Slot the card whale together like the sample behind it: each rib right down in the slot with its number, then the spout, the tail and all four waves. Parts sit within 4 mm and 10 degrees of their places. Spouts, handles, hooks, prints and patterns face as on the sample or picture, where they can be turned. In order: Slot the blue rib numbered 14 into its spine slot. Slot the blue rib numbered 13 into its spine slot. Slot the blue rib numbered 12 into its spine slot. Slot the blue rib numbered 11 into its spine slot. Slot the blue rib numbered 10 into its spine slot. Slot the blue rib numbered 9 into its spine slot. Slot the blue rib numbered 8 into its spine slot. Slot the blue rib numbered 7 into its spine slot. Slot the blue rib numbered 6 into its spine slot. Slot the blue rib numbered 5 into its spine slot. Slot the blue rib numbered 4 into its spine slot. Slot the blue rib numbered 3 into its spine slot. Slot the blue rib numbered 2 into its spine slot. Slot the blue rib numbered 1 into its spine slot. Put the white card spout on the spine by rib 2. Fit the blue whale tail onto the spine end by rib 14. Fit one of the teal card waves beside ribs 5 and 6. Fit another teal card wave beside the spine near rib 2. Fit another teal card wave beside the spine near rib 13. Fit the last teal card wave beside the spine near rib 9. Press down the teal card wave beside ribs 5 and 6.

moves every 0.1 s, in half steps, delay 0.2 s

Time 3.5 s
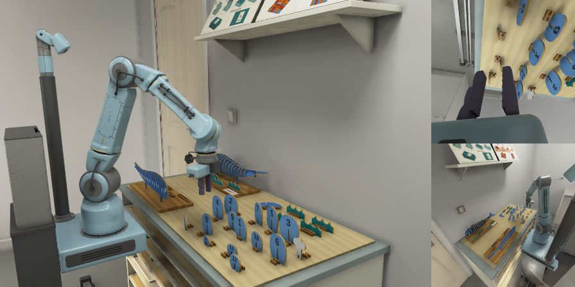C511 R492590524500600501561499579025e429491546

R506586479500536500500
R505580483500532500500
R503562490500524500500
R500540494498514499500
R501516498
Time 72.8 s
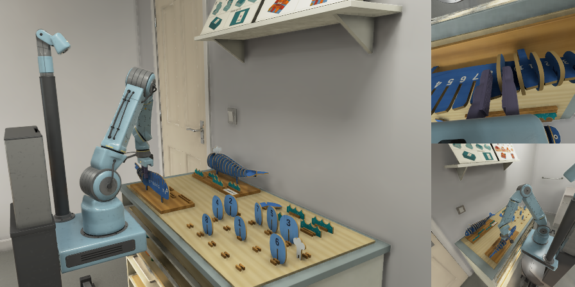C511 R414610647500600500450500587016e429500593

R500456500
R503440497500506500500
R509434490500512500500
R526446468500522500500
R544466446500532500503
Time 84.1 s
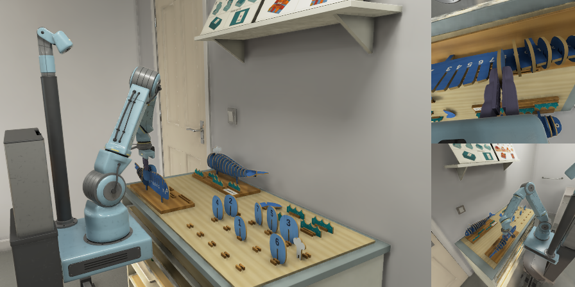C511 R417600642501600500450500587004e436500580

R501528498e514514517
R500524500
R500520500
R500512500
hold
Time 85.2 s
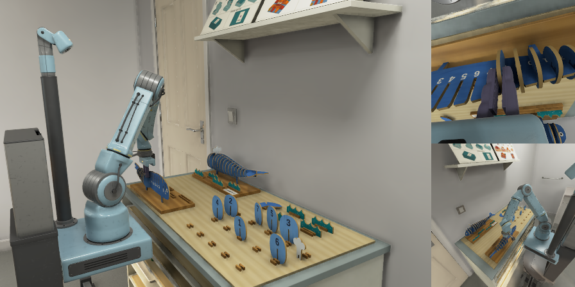C511 R418608641500600500450501587012e439503585

hold
R499496502
R499490504
R499474504
R500454500
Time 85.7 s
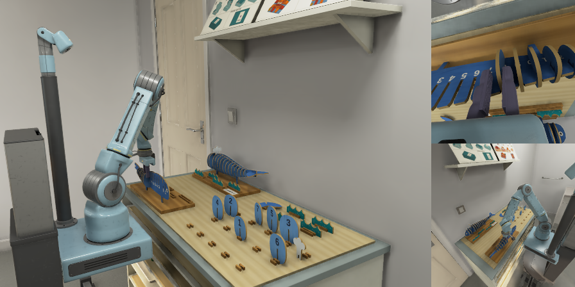C511 R417607642500600500450501587016e438503585

R505438497500506500500
R515432492500516500500
R539448476500526500500
R560468460500534500503
R580488449500536500500
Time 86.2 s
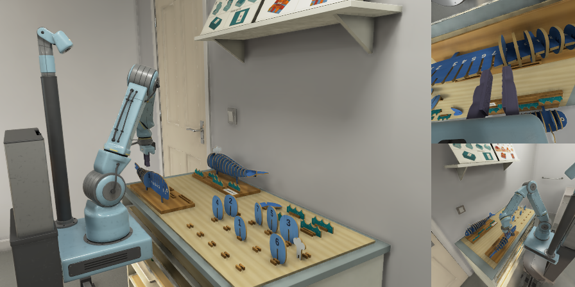C511 R420593641501600500458500591016e435497576

R587502447501536498503e505486451
R591508442501536498500
R592508440500536500500
R592510440500538500500
R593510441501536498500
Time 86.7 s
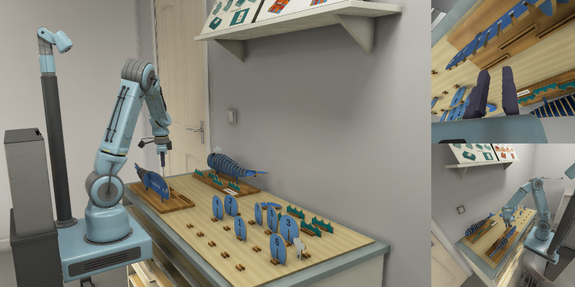C511 R442591626501600500490500600020e434493562

R593510441499536498503
R591510442498536499500
R591510442500536500500
R589510442501536498500e530508478
R592510440499538498500e536510478
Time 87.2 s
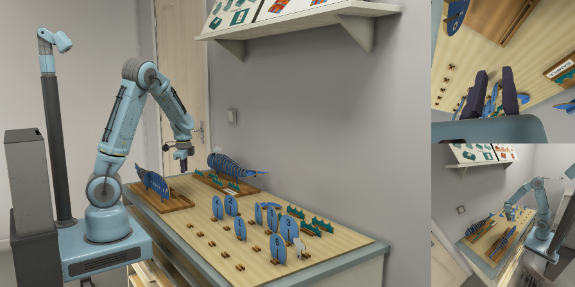C511 R467594610501600499525500597023e437492555

R594510439499538498500
R592510440498538499500
R591510442500538500500
R591512442501536498500
R588510443499536498500
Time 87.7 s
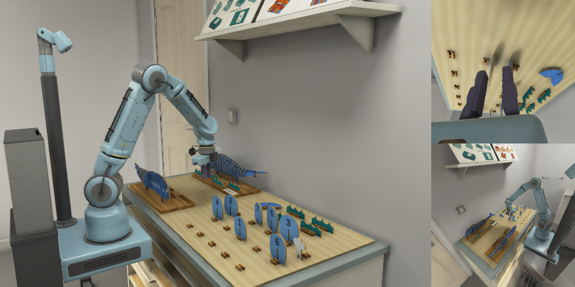C511 R493597594501600498558500581023e446495550

R588510443498536499500
R589512442498536499500
R587510443499538498500e548530481
R586510445499538498500
R586516445500536500500
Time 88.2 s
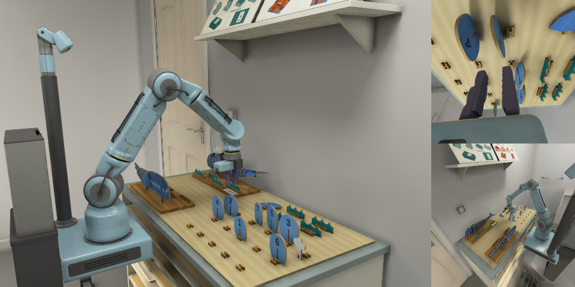C511 R518600578501600497583500556023e459501546

R578522449500534500500
R560528460499530498500
R536530478499522498500
R517520491500512500500
R505506497500504500500
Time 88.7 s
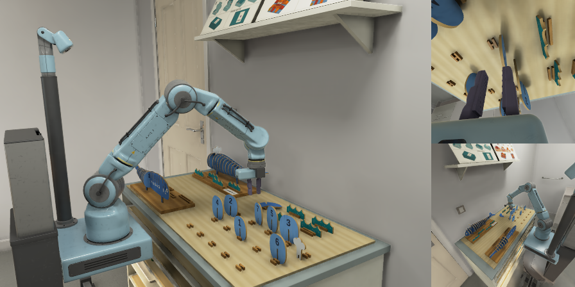C511 R538605565501600496596500527023e472511543

R498500499
hold
hold
hold
R497520503
R494540506500498500500
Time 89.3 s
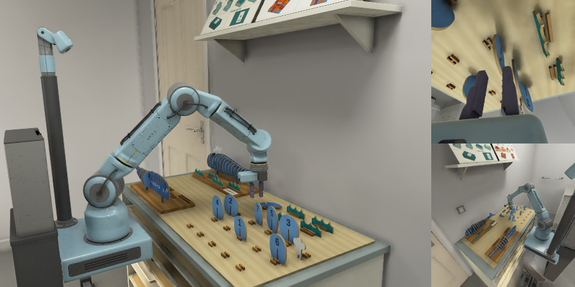C511 R539607565501600496597500524023e474513543

R493550504
R492544500
R494528498
R498512499
hold
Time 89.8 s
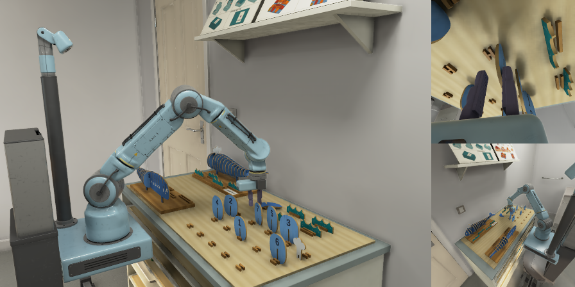C511 R537616565501600496597500525023e477516544

hold
R500500500500500500477
hold
hold
hold
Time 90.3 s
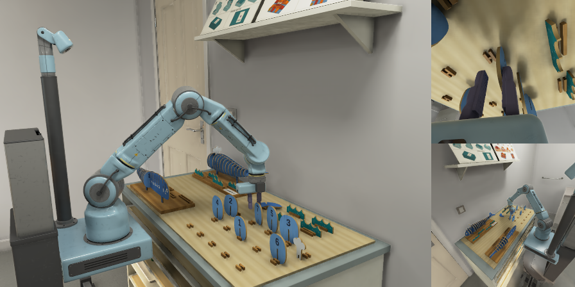C511 R537618565501600496597500525023e477517544

hold
hold
R500496500
R500478500
R499456502500498500500
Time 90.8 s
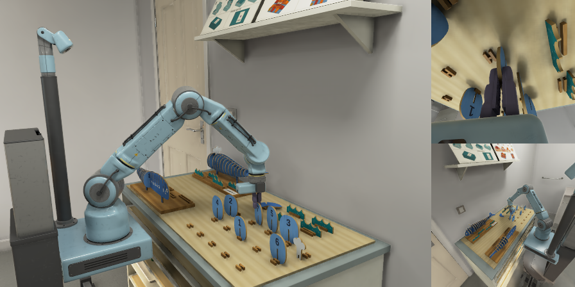C511 R537618565501600496597500525004e477517544

R493434504500492500500e472470489
R482422511500482500500e462464486
R461426524499472502500
R440440540501466502500
R425456548502464501500
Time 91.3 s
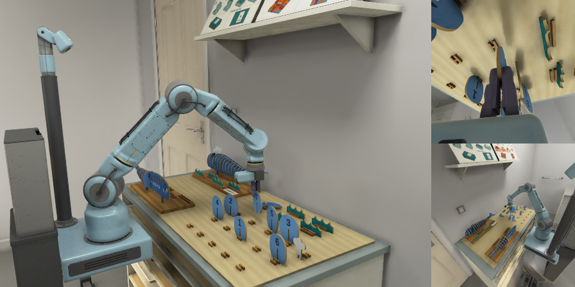C511 R534602567501600496594500534004e468508542

R415466551500464500500
R412472555499464502500
R412472557501464502500
R412472557501464502500
R414474555502464501500
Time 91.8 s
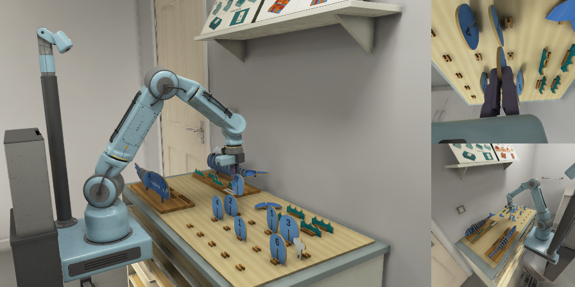C511 R515592579502600497579500561004e455499545

R414476555502464501500
R410476556499462502500
R412478557499462502500e455484505
R414480555501464502500
R413482553501464502500
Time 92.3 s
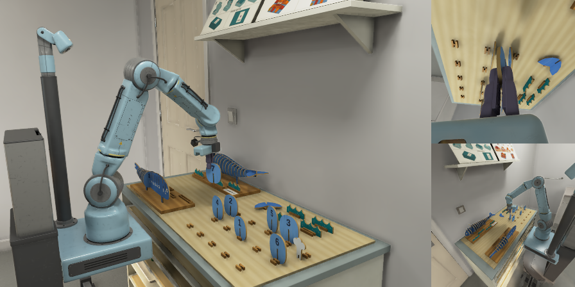C511 R490585594502600498553500585004e439492548

R412482557500462500500
R412484555500462500500
R412486555499464502500
R415488553501464502500
R415488553501462502500
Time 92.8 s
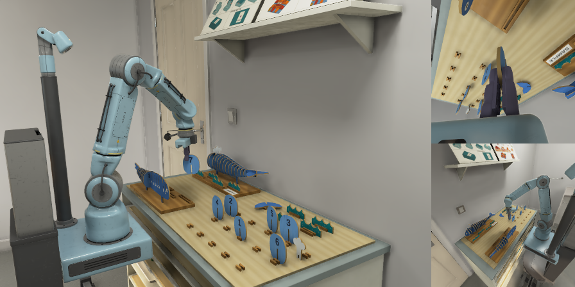C511 R466581609502600499520501598004e428489550

R415490551499464502500
R414490555500464500500
R414492555500462500500e508504521
R415494553499462502500
R419502553501464502500
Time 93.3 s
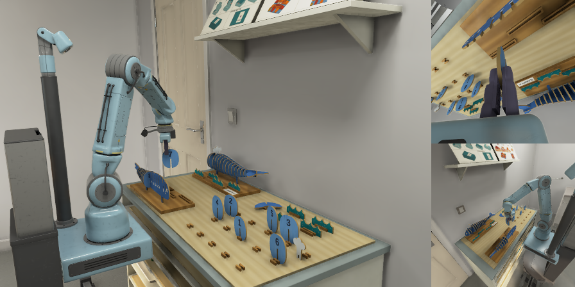C511 R443578623501600499486501599004e424488554

R425512546501464502500
R446526534500470500500
R469536520500480500500
R485524508
R495508503
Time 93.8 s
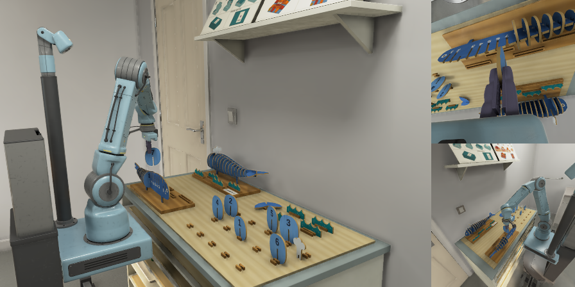C511 R422580636501600499454501589004e429491564

R500500500500500500500
hold
hold
R501508498
R501516496
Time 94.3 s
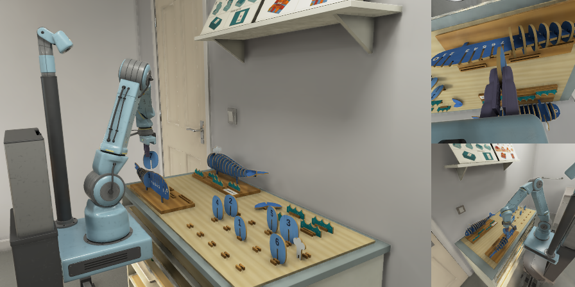C511 R420583637500600499450501587004e430493567

R501520496
R499522498
R498534499
R500544500
R501544498
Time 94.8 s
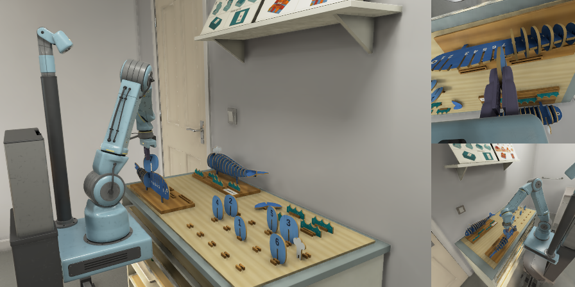C511 R421587636500600499450501587004e431493568

R501538498e521514521
R501532498
R500530500
R498530499
R501532498
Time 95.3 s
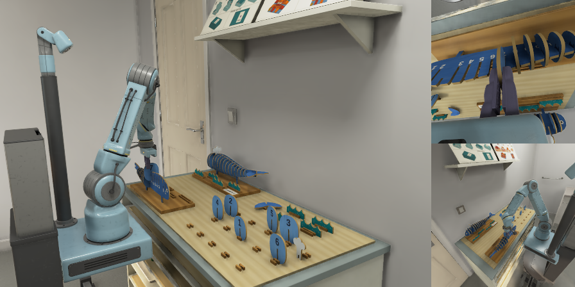C511 R421597636500600500450500587004e436497574

R501532498
R500530500
R500526500
R501528498
R501526498498500501500
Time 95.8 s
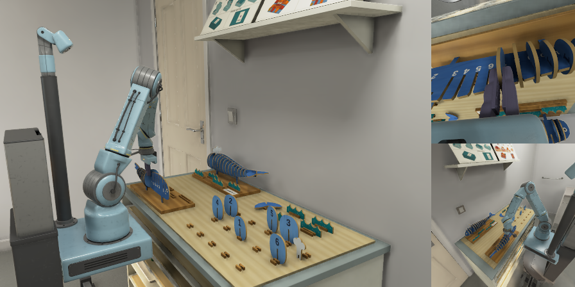C511 R421604636501600500450501587004e437499578

hold
hold
R500502500500500500507
R500500500500500500510
hold
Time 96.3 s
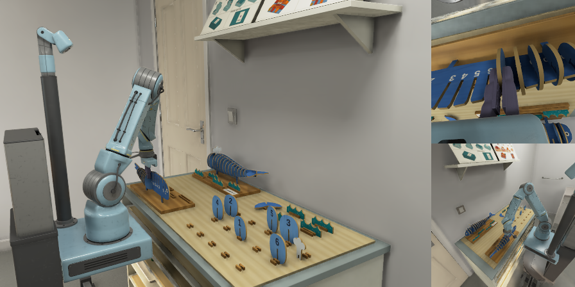C511 R421608636500600499450501587004e438500580

hold
hold
R500498500
R499496502
R499490504
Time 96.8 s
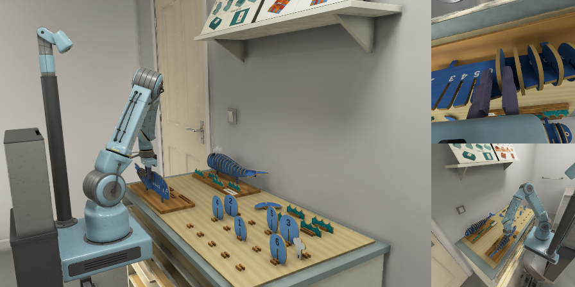C511 R421608636500600499450501587016e438500580

R499474504
R499456502
R501438498500504500500
R507428492500508500500
R528438471500518500500
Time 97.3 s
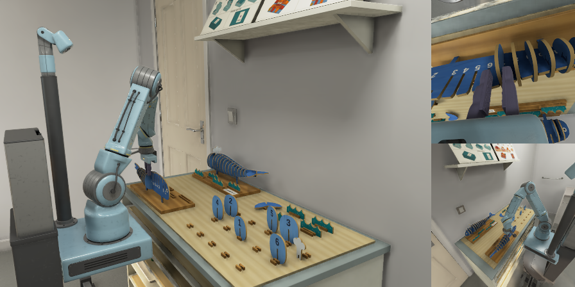C511 R420600636500600499451501587016e435497575

R550458446500528500503e474470427
R563480430500530500503
R570494421500528500500
R570502421501524498500
R572506422501522498500
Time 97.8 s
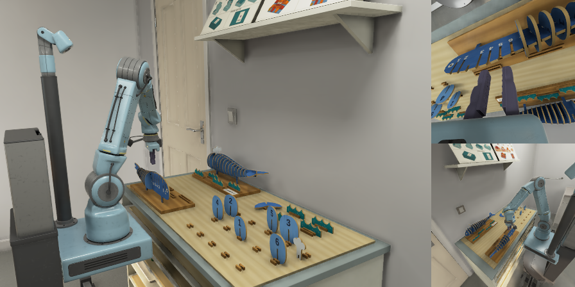C511 R430588626500600499468501595019e429490560

R570506421500522500500
R570506421500524500500
R571506419499524498503
R571506419499524498500
R570506421500524500500
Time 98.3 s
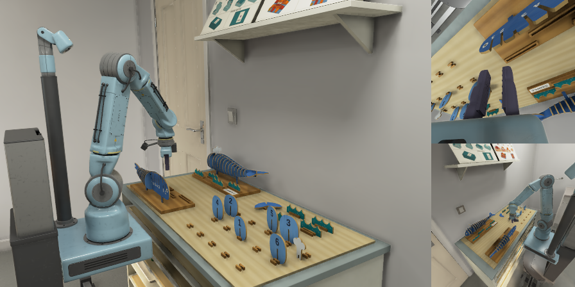C511 R449590604501600500490500599019e420487549

R570506421500524500500
R570506421498524499500
R571506419499524498500
R571506419499524498500
R570506421498524499500
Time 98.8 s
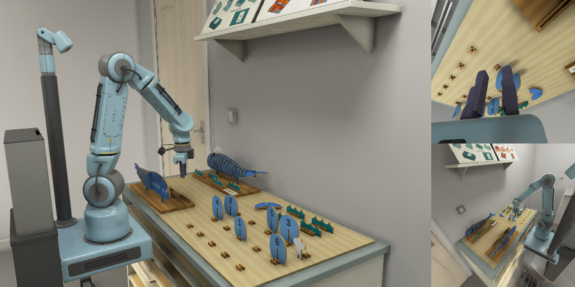C511 R469591583501600500513500599022e421487544

R570506421498524499500e542510471
R571508419501524498500
R571508419501524498500
R570506423498524499500
R570506423498524499500
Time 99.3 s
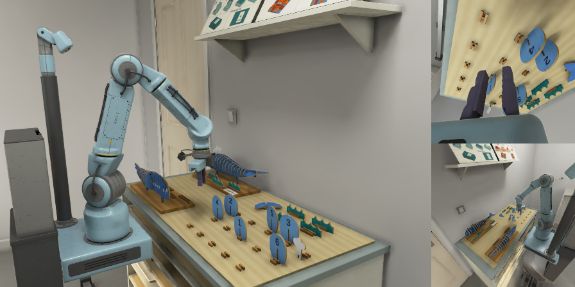C511 R488593561502600499535500594022e431489537

R571506419499524498500
R570508421499524498500
R570506421498526499500
R568506421500526500500e549528463
R568506421500524500500e548530460
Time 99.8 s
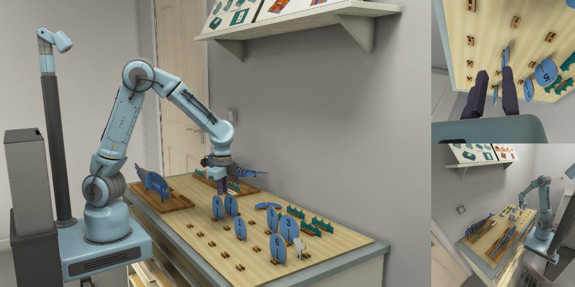C511 R508595539502600498555500583022e444494529

R571508419499524498500e548534465
R572508422499524498500
R568508422498524499500
R568508422498526499500
R567518424499526498500
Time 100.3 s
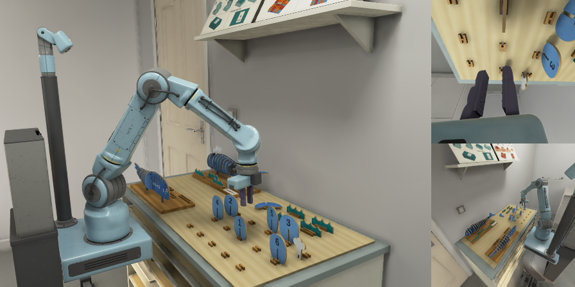C511 R527596517502600498573500568022e458503520

R561528431499524498500
R542536452500520500500
R522538475500514500500
R509524490498508499500
hold
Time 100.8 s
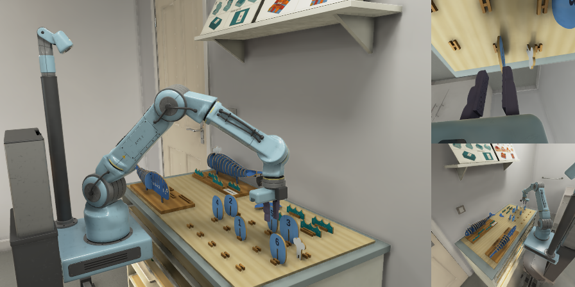C511 R544602499501600497587500550022e471515513

hold
hold
R496520499501500498500
R494542498e507512483
R493550496e510516482
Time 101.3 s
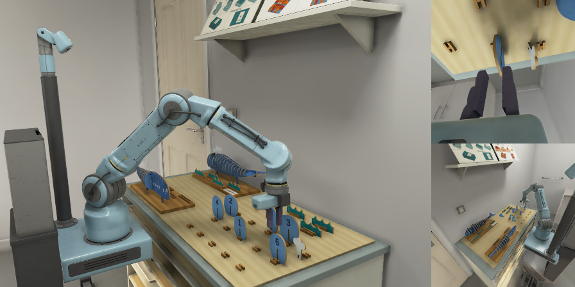C511 R545605498502600496589501546022e473517512

R493544496502500501500e509514490
R494526498e507510496
R496514499
hold
hold
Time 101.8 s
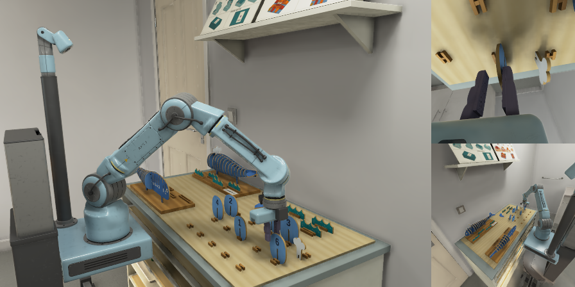C511 R543616497502600497589500546022e475521509

R500500500500500500478
hold
hold
hold
hold
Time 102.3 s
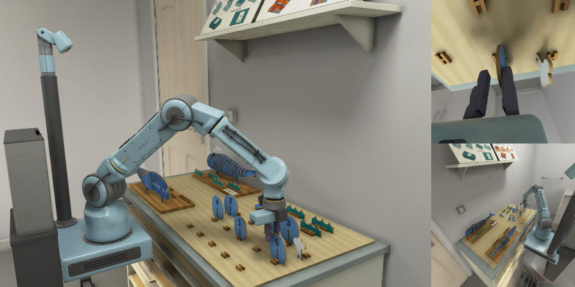C511 R543617497502600497589500546015e475521509

hold
R502496501
R502476501
R497456503500498500500
R481438521500484500500
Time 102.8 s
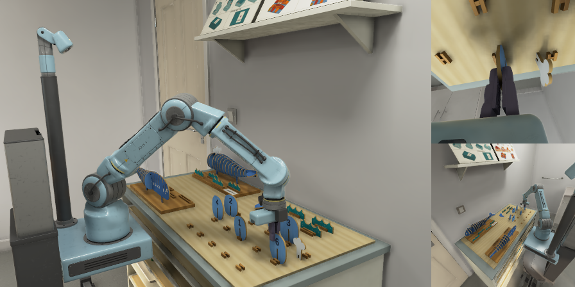C511 R543616497502600497589500546004e475521509

R462432543500472500500
R445440563500470500500
R435458576501472502500
R431470581501474502500e443450530
R429474581500474500500e441454530
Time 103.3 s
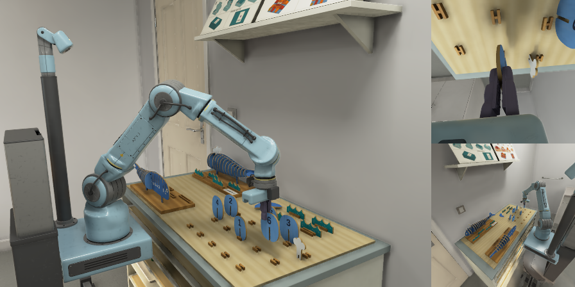C511 R536601505503600497580499560004e465509514

R430474579500476500500
R431474581501476502500
R429472583501474502500
R430474579501476502500
R431476581502476501500
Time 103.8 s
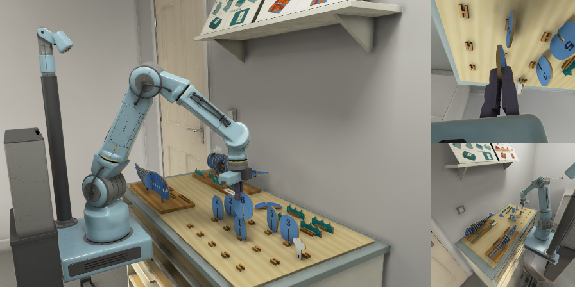C511 R516594528503600498563500578004e448496524

R431478581500474500500
R429478583499474502500
R429478583501476502500
R429480581501476502500
R427480582502474501500
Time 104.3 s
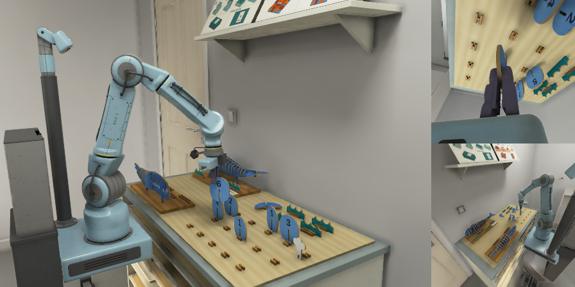C511 R496587550502600498542501591004e431489535

R429482583500474500500
R429484583499474502500
R428486585501474502500
R431486581502474501500
R428488585502472501500
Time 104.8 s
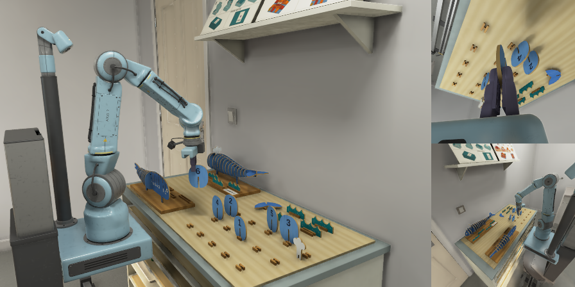C511 R476582573502600499519501598004e415486543

R428488585499474502500
R429490583499474502500
R429492583501472502500
R429492583502472501500
R428492585500474500500
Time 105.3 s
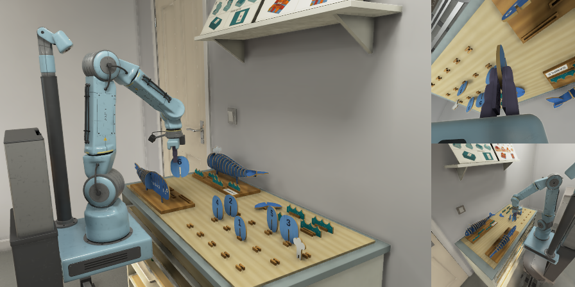C511 R456579595501600499493501600004e407485546

R426492586499474502500
R428494585501474502500e563508521
R428498585501472502500e575514534
R434504578501472502500e573520548
R448518559500476500500
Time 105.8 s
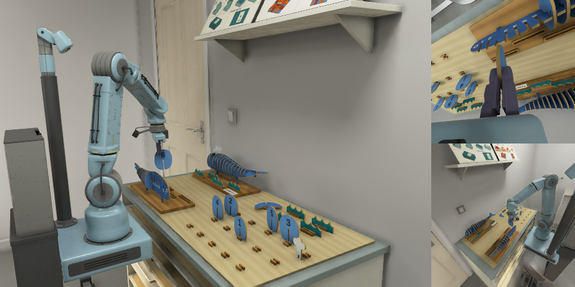C511 R435577618501600499468501595004e416486550

R468526536500482500500
R484518518
R496506505502496501500
hold
R500500500500500500500
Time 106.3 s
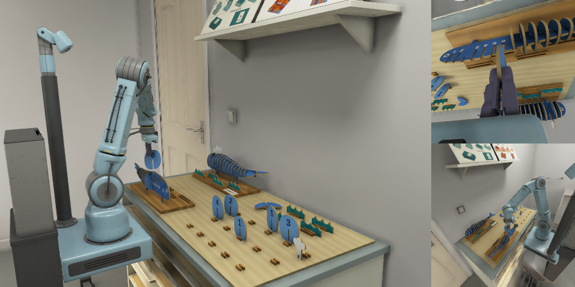C511 R424581631500600499451501587004e430491561

hold
hold
R501506496
R499514496
R499518498
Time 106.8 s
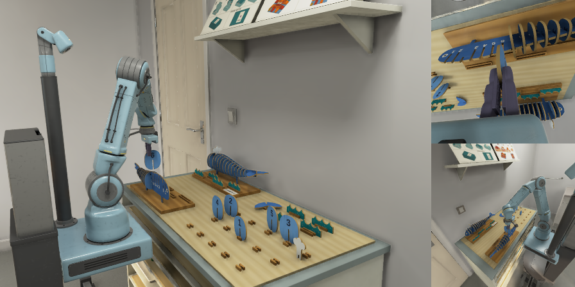C511 R424581631500600499450501587004e430491561

R500520500
R500530500
R500538500
R499542498
R501542498
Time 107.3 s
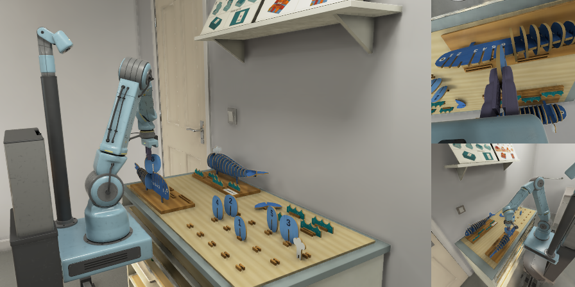C511 R424586631500600499450501587004e432492563

R500534500
R500526500
R498524499
R499528498
R501528498499500502500
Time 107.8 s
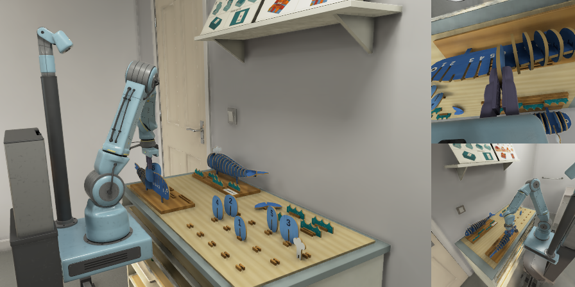C511 R424596631500600500450501587004e436495568

R500530500e520514517
R500530500e518514518
R500528500e511512518
R500522500e508508515
R500518500
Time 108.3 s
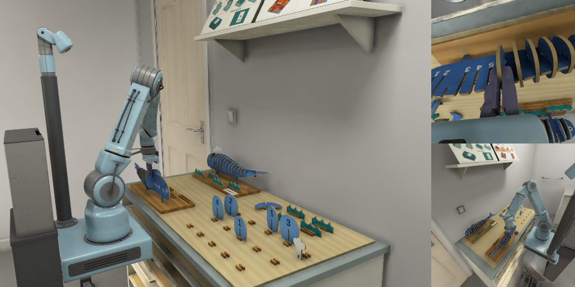C511 R424603631500600499450500587004e439498573

R500512500
hold
hold
R500504500500500500507
R500500500500500500510
hold
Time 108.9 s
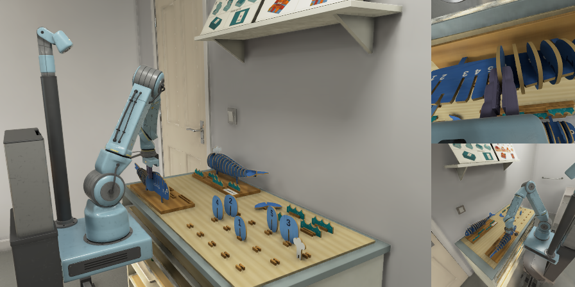C511 R424606631500600500450500587004e440499575

R500498500
hold
hold
R499496502
R499490504
R499474502
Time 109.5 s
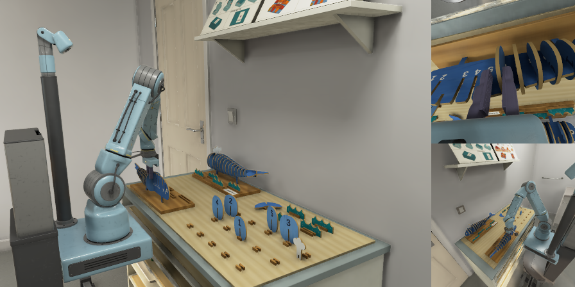C511 R423606631500600500450500587016e440499575

R500456500
R501438498500504500500
R507428496500510500500
R531438482500520500500
R555458465499532502503e479480445
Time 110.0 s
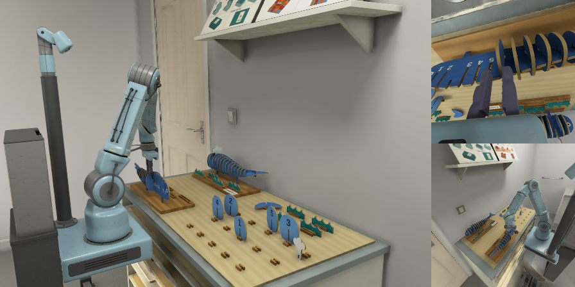C511 R423597631500600500451500587016e436495569

R575482452499536502500
R586498445500534500500
R587506443500532500500
R590508440499532502500
R592508440500534500500
